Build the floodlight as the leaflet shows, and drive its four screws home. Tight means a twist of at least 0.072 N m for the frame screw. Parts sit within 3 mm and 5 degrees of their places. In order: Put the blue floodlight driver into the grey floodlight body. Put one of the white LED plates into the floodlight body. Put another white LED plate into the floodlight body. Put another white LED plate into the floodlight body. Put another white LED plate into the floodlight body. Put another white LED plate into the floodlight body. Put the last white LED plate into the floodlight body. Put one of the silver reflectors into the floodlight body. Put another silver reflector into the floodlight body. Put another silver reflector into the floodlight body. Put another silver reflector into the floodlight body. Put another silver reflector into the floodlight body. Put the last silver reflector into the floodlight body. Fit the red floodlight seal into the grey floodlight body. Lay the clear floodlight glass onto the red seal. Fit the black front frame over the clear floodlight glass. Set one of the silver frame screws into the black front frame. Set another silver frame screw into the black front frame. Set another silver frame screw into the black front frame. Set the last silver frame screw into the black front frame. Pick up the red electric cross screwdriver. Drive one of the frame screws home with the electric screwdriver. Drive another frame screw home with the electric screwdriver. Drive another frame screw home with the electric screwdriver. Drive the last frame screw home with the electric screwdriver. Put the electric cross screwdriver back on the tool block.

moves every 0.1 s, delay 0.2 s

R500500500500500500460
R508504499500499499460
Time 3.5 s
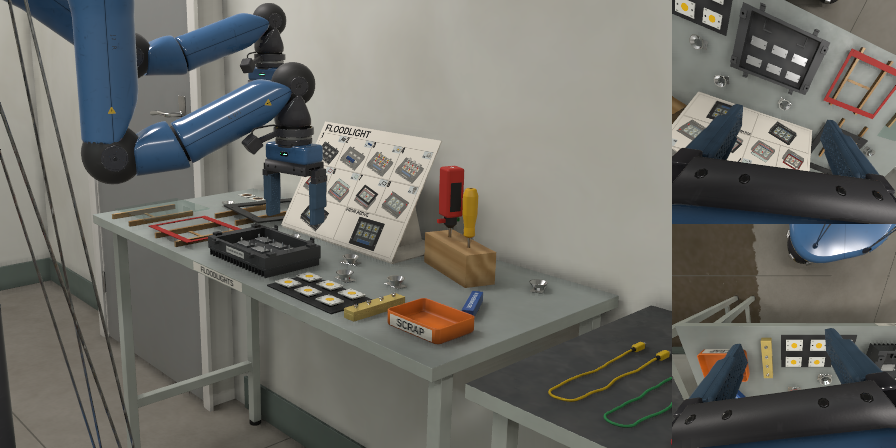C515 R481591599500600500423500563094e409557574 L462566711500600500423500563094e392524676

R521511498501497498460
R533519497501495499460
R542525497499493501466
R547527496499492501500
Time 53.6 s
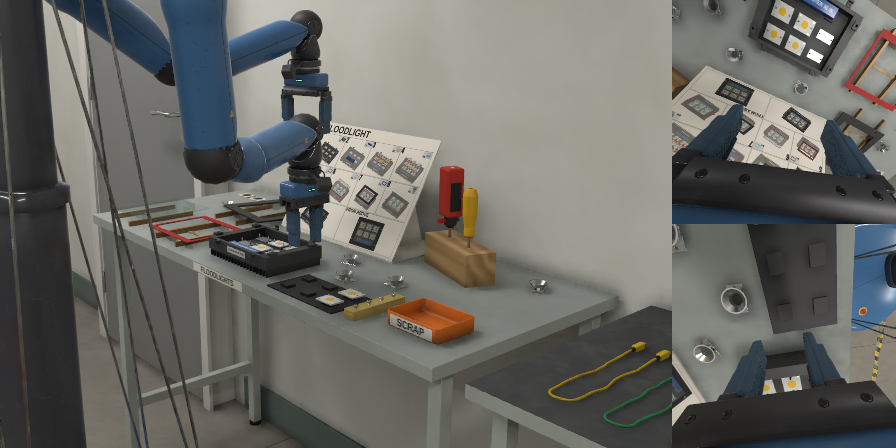C515 R487620656500600500424500435046e447561586 L482570719500600500418500557094e415528679

R535511454
R531512458
R526512466
R517512478
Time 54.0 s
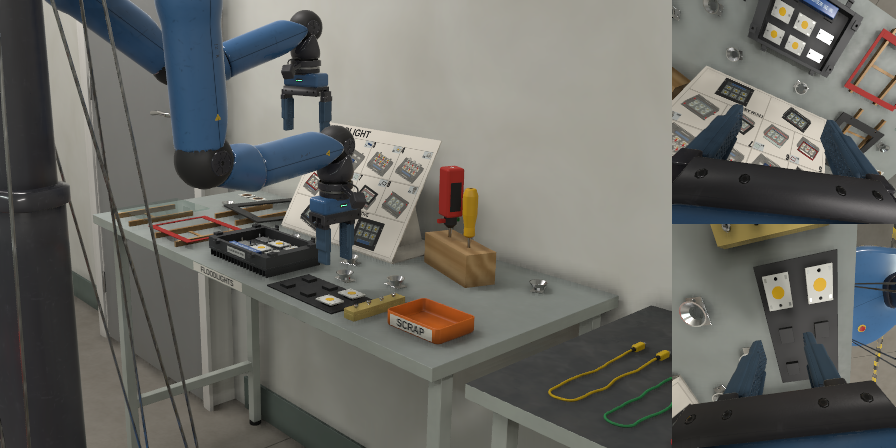C515 R502624637500600501424500436046e444561581 L482570719500600500418500557094e415528679

R509511489
R503506495
hold
R500500500
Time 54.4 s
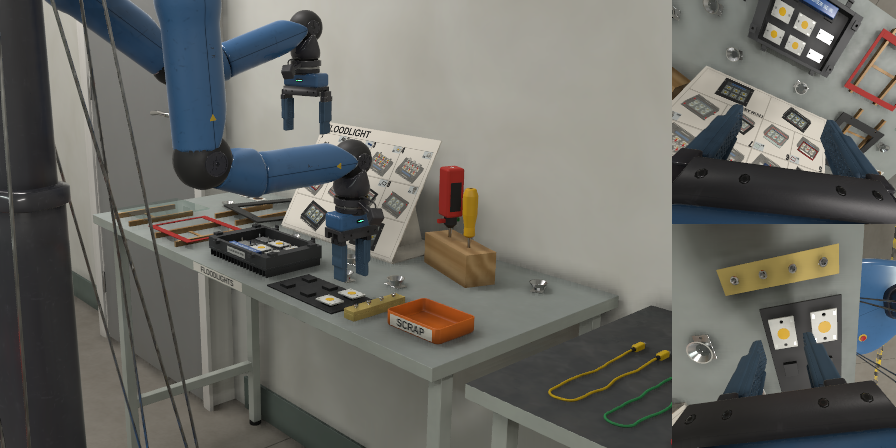C515 R507629630500600500424500436046e444561581 L482570719500600500418500557094e415528679

hold
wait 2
R500509500
R500517500
R500517500
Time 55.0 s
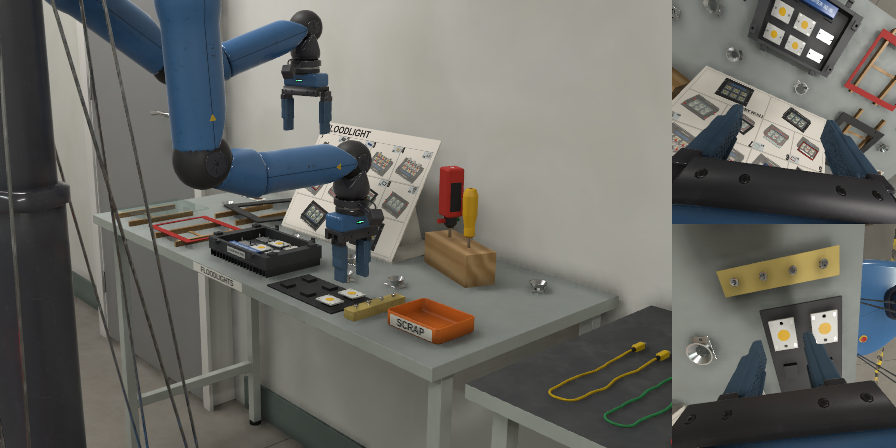C515 R507629630500600500424500436046e445561581 L482570719500600500418500557094e415528679

R500513500
R500509500
R500506500
R500503500
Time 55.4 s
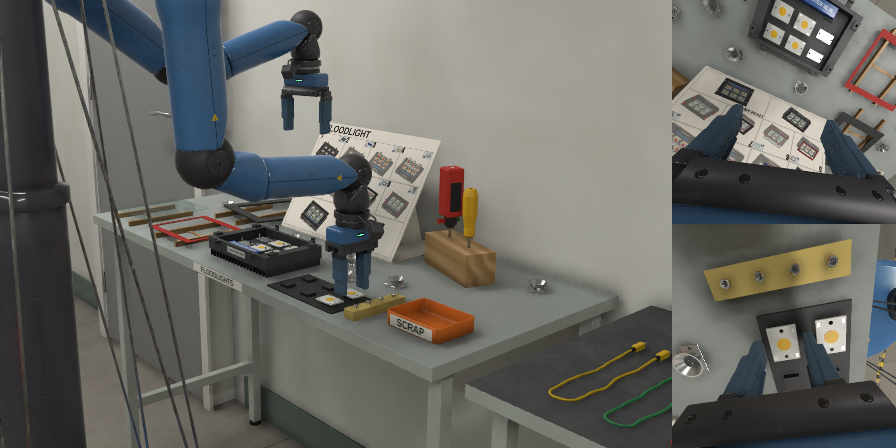C515 R507636630500600500424500436046e445561582 L482570719500600500418500557094e415528679

hold
hold
R499500500500501500478
hold
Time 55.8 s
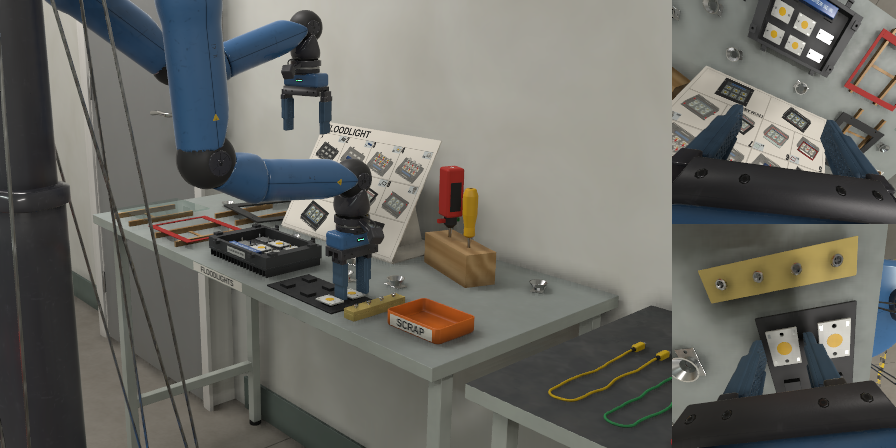C515 R507637631500600500424500436046e446561582 L482570719500600500418500557094e415528679

hold
hold
hold
hold
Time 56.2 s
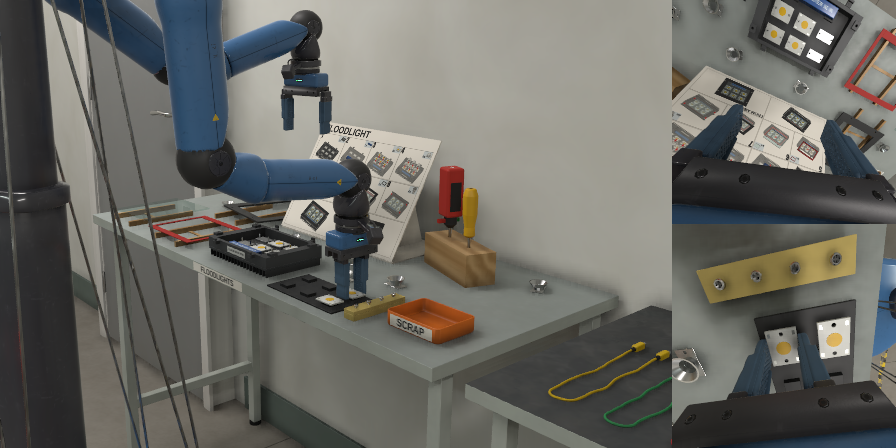C515 R507638631500600500423500436033e446561582 L482570719500600500418500557094e415528679

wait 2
R498484503
R495470509
R484473526501500500500
R474482543501500499500
R470487551501500499500
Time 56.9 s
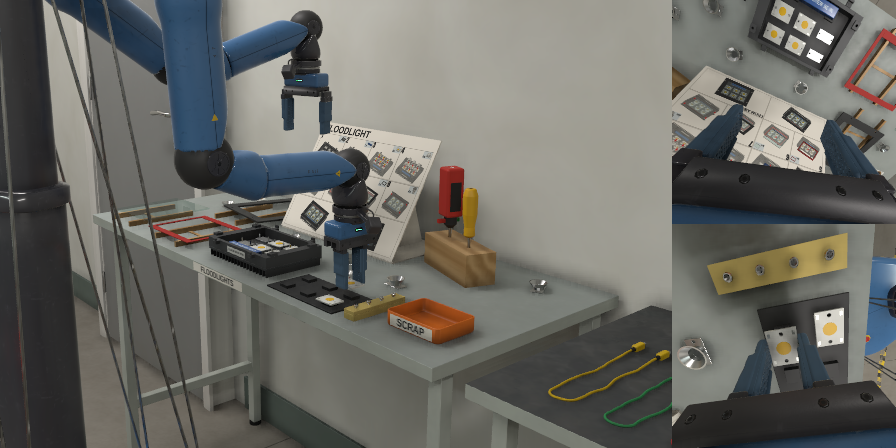C515 R505630634501600500423501436033e445561581 L482570719500600500418500557094e415528679

R469490553502500499500
R468493554
R468496553501500500500
R468497553502499500500
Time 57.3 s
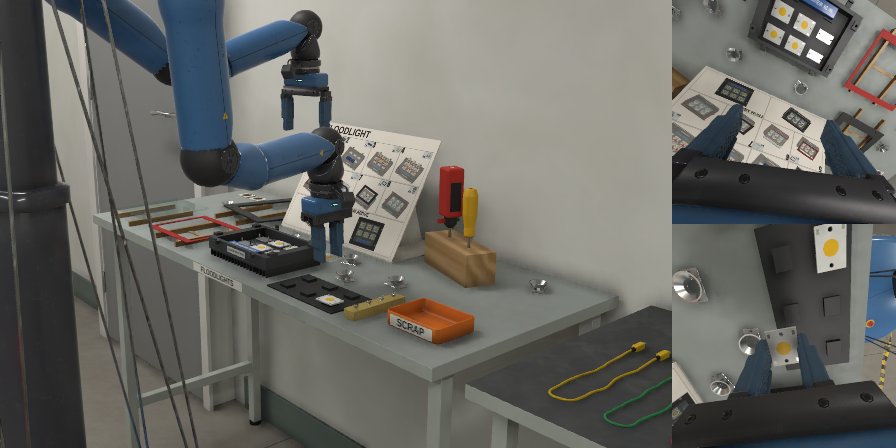C515 R491624656503600502423504436033e448560589 L482570719500600500418500557094e415528679

R468499553502499499500
R468499553
R468499554502500499500
R468499554
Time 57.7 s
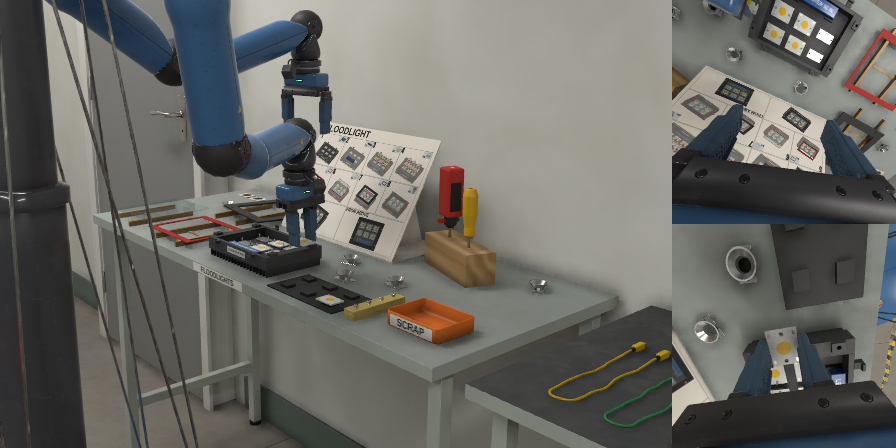C515 R477624679505600503424506436033e450557604 L482570719500600500418500557094e415528679

R468499552501500499500
R470499549502500499500
R474500543
R482502531
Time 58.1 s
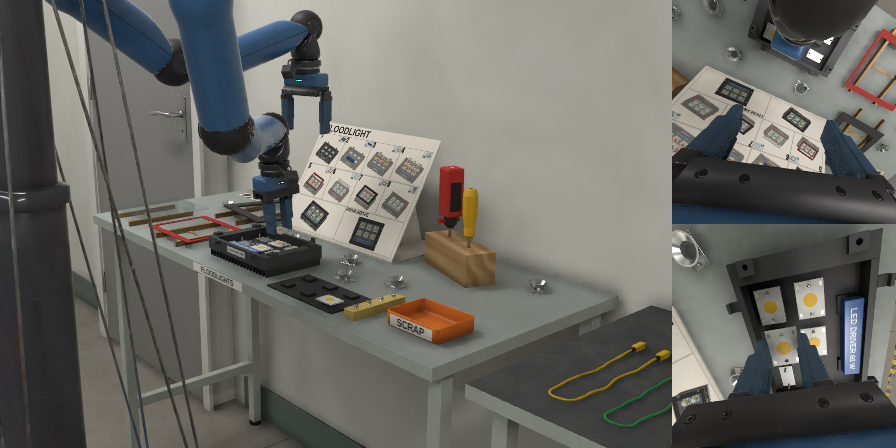C515 R463623703507600504424508436033e449549624 L482570719500600500418500557094e415528679

R490504518
R495505507
R499504501
hold
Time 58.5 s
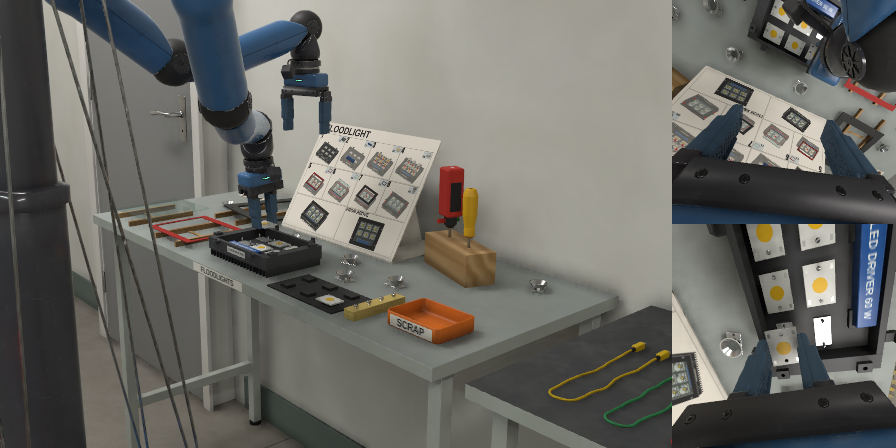C515 R456625715507600505424509436033e447542635 L481570720500600500418500557094e415528679

hold
hold
hold
R499505499500500499500
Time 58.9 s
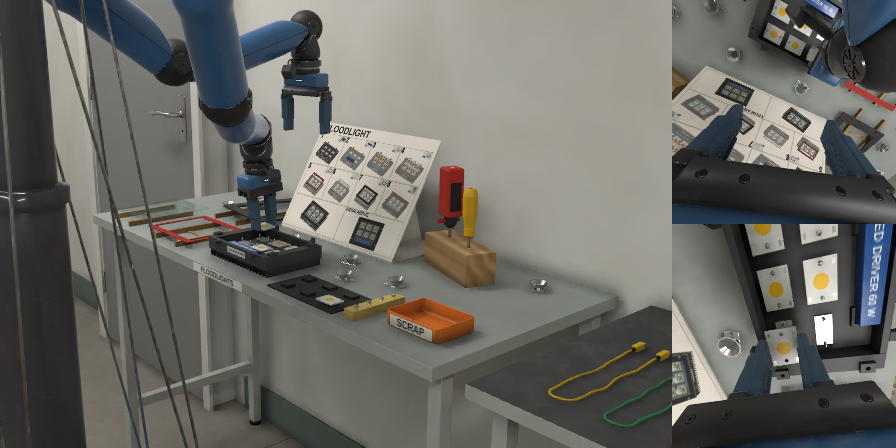C515 R456626714506600506424509436033e447542635 L482570719500600500418500557094e415528679

R498510498
R498509499
R500505500
R501503500
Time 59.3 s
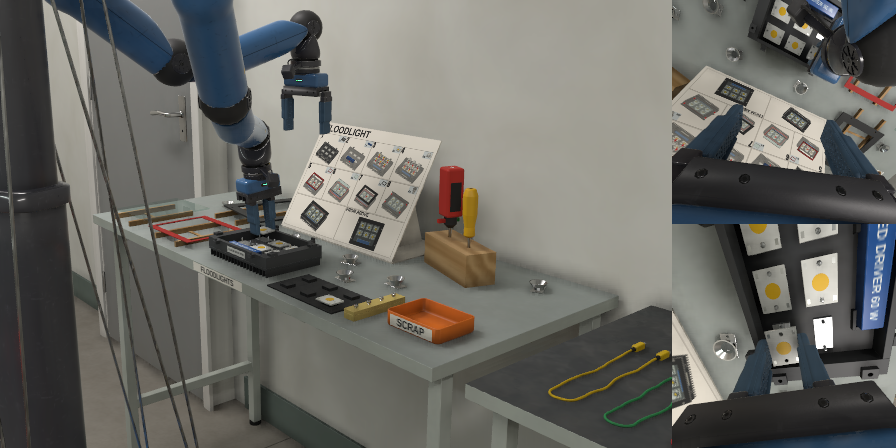C515 R456629714507600506424509436033e447541636 L482570719500600500418500557094e415528679

R501503500
R501503501
R500503501
R500502500
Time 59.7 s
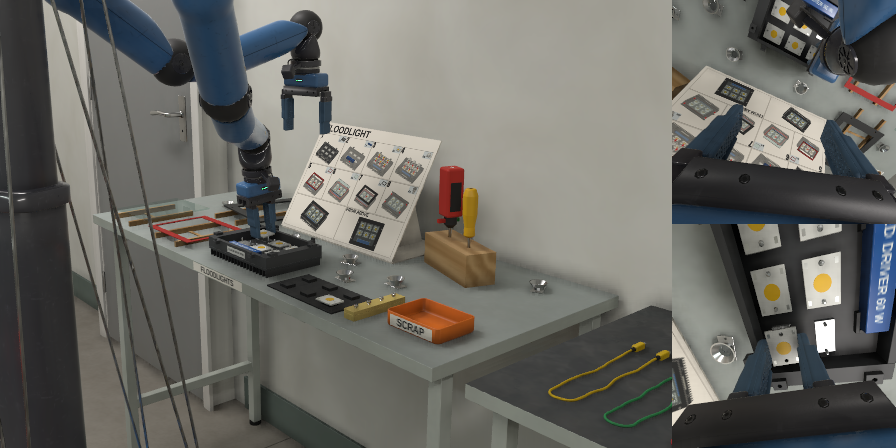C515 R456631714507600506424509436033e447540638 L482570719500600500418500557094e415528679

R500501500499500500500
hold
hold
R500500500500500500510
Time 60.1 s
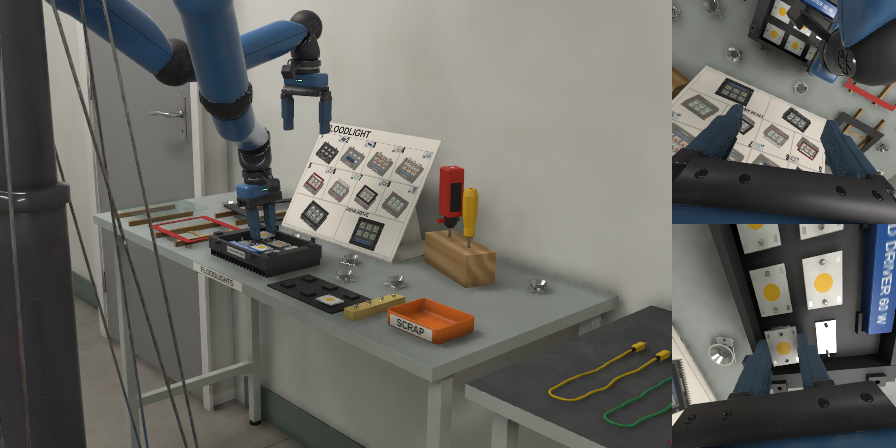C515 R456631714507600505424509436033e447539639 L482570719500600500418500557094e415528679

R500500500500500500504
hold
hold
hold
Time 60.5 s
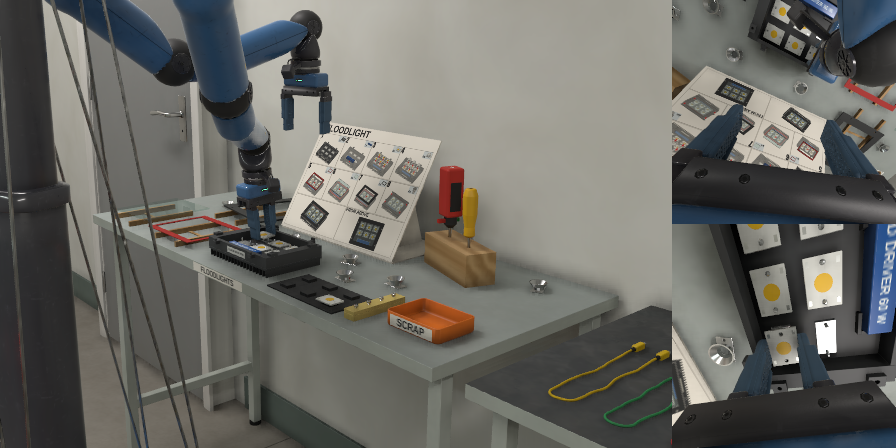C515 R456631714507600505424508436036e447539639 L482570719500600500418500557094e415528679

hold
hold
R500497500
R500495500
R500492500
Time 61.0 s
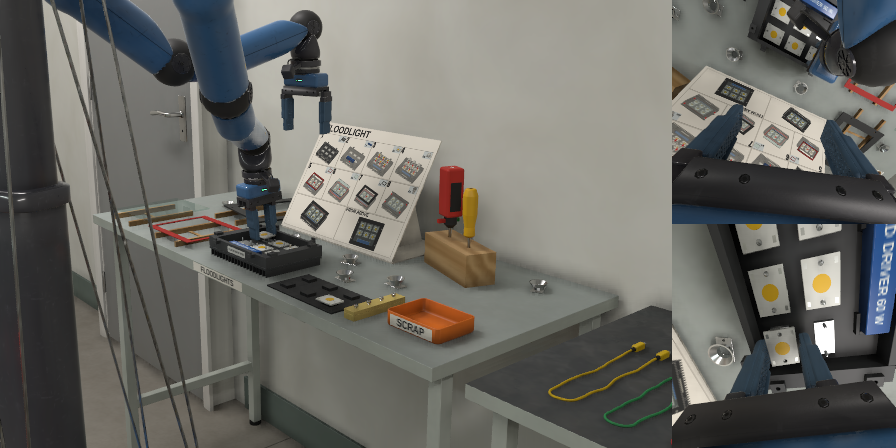C515 R456631714507600505424508436037e447540639 L482570719500600500418500557094e415528679

R500490500
hold
hold
hold
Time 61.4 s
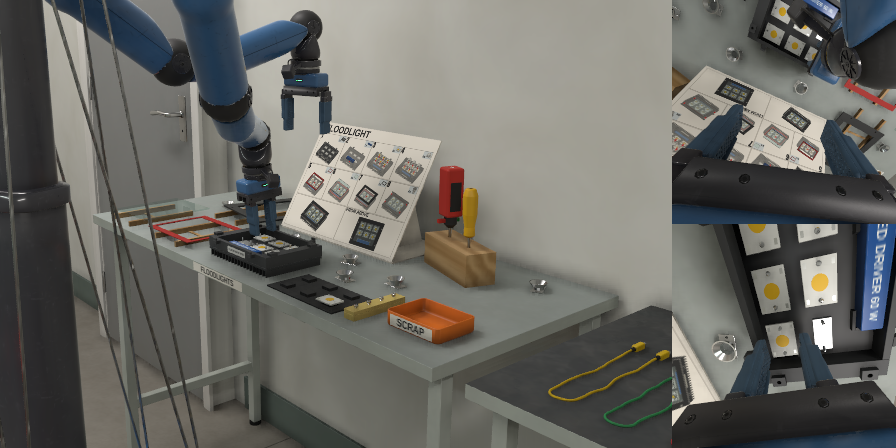C515 R456628714507600505424509436037e447541637 L482570719500600500418500557094e415528679

hold
hold
hold
R499493499
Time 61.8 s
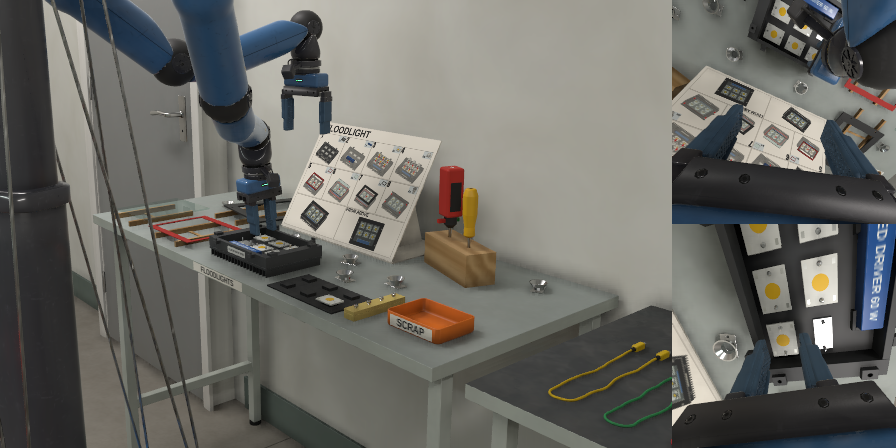C515 R456628714507600505424509436037e447541637 L482570720500600500418500557094e415528679

R500488497
R505487488
R511488476
R517493461500500501500
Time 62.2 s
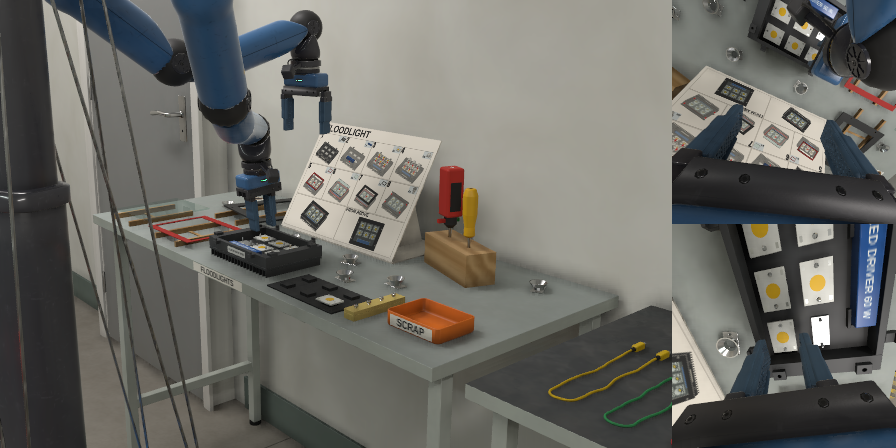C515 R457624711507600505424509436037e447545632 L481570720500600500418500557094e415528679

R522498448499500502509
R524500442
R524500442499500501500
R525501442498500501500
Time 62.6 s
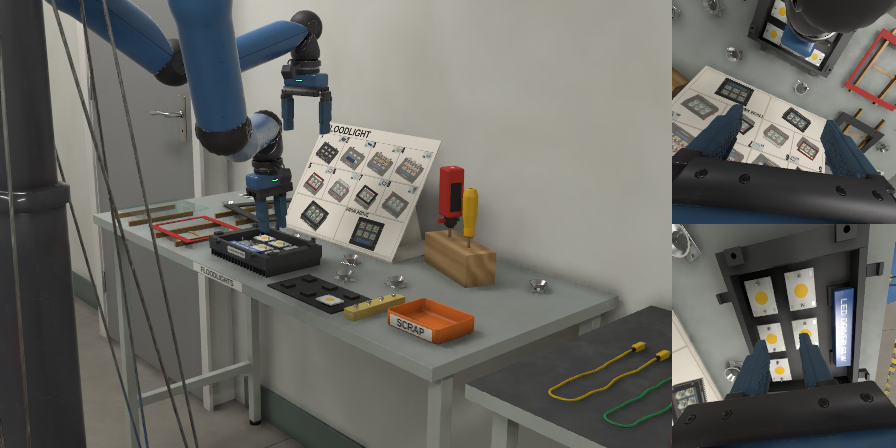C515 R466622692505600505424507436037e449556610 L482570719500600500418500557094e415528679

R525501443498500501500
R524501443
R524501442498500501500
R524502442
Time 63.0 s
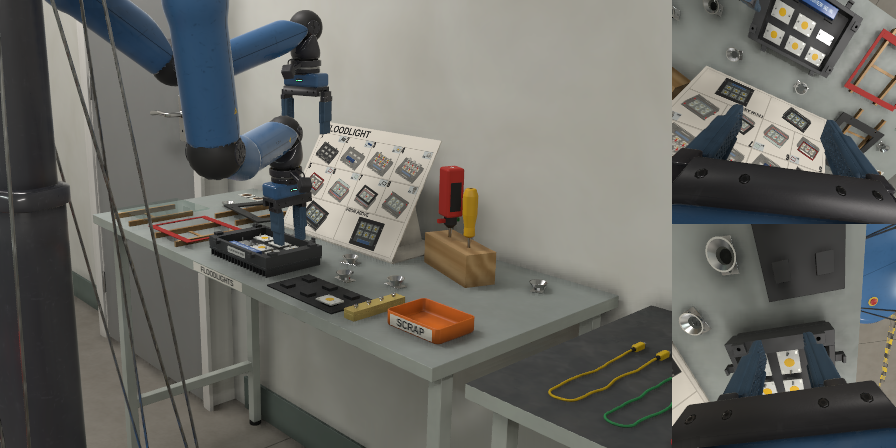C515 R477622666504600503424505436046e447560589 L482570719500600500418500557094e415528679

R525504442499500501500
R525506443499500501500
R524507444498501501500
R521508449
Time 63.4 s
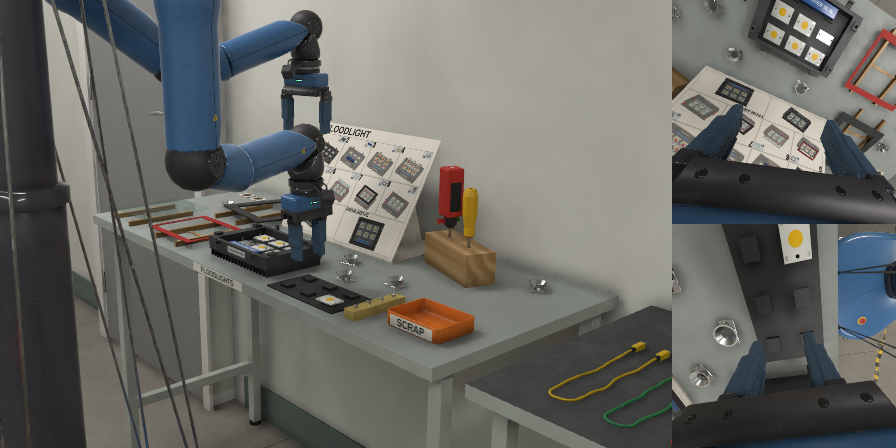C515 R488624641501600502424502436046e440561575 L482570719500600500418500557094e415528679

R518508457498500500500
R512508472
R506509486
R503506494
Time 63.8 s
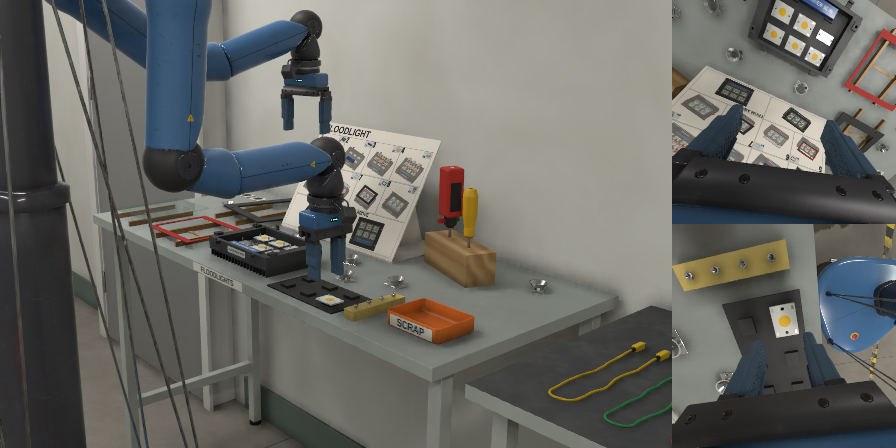C515 R495628622500600500423500436046e434560572 L482570719500600500418500557094e415528679

R501502498500500500500
hold
hold
R500509500
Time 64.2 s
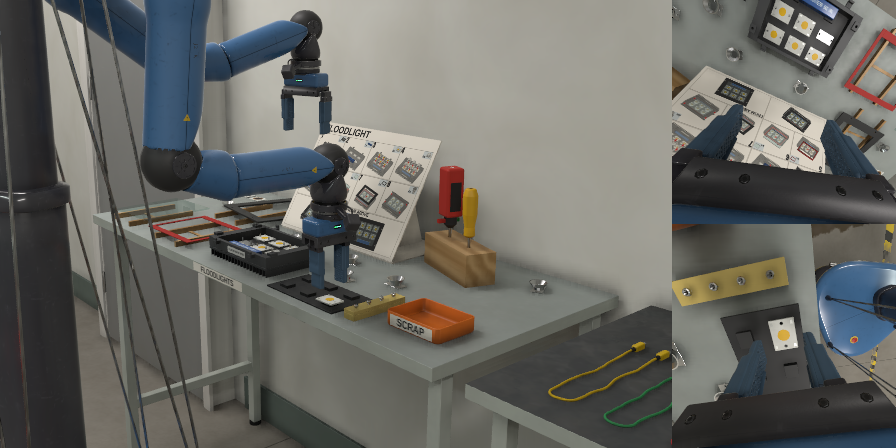C515 R496629621500600500423500436046e433560572 L482570719500600500418500557094e415528679

R500518500
R500517501
R501512501
R501509500
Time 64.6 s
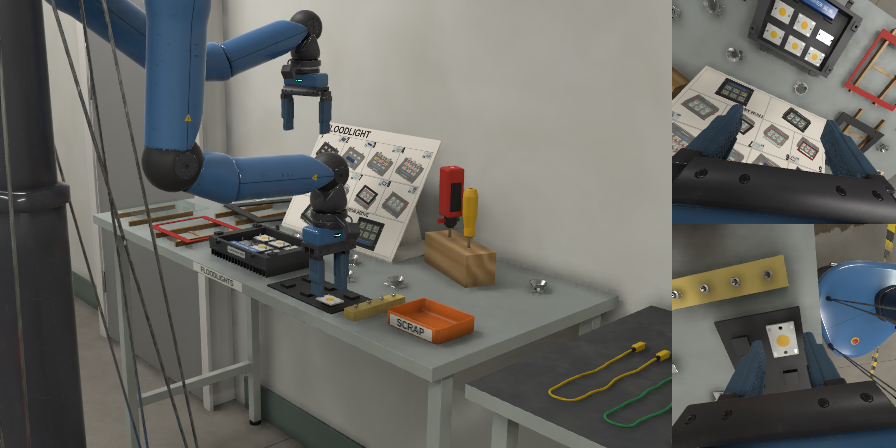C515 R496634621500600500423500436046e434560573 L482570719500600500418500557094e415528679

R500506500
R499503500
hold
hold
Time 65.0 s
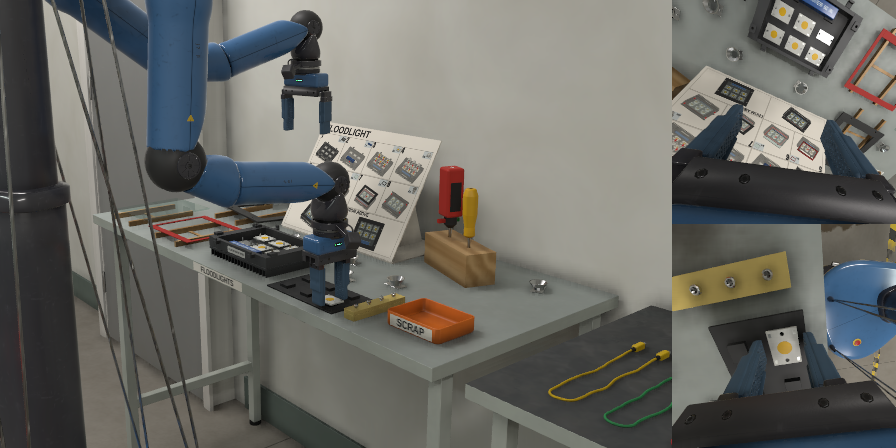C515 R496638622500600500423500436046e435560573 L482570719500600500418500557094e415528679

R500500500500500500478
hold
hold
hold
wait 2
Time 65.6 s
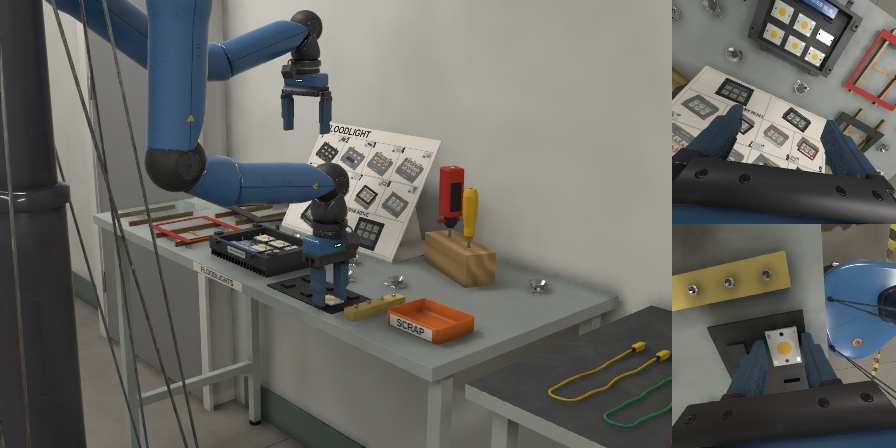C515 R496638622500600500423500436034e435560573 L482570719500600500418500557094e415528679

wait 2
R498484503
R494469509
R484473526
R474483544
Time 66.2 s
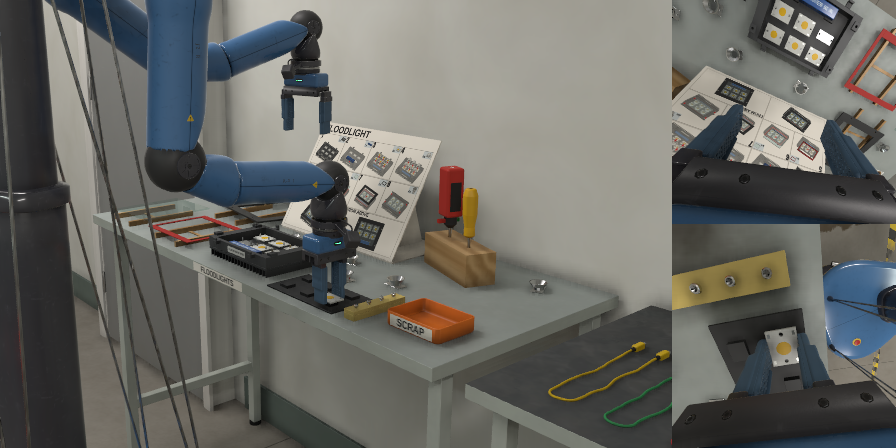C515 R496633623501600500423501436033e434560572 L482570719500600500418500557094e415528679

R470488552
R470490554
R470493554
R469496553
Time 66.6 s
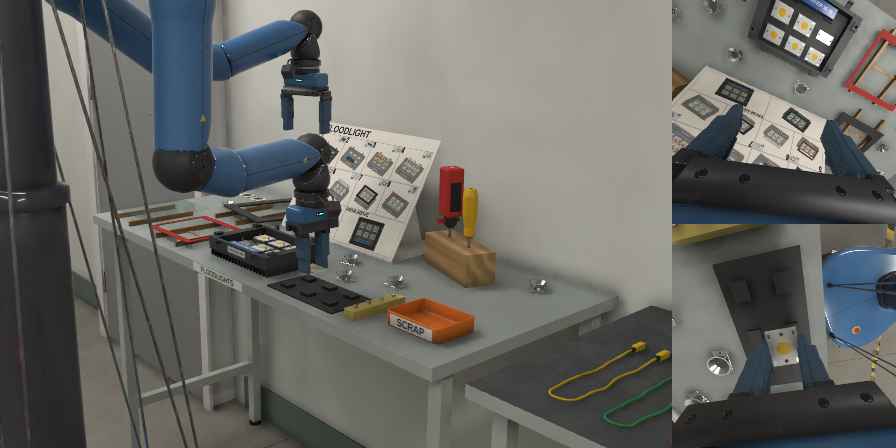C515 R484625641501600500423501436033e441561576 L481570719500600500418500557094e415528679

R468497553
R468498554
R469499554
R469500555
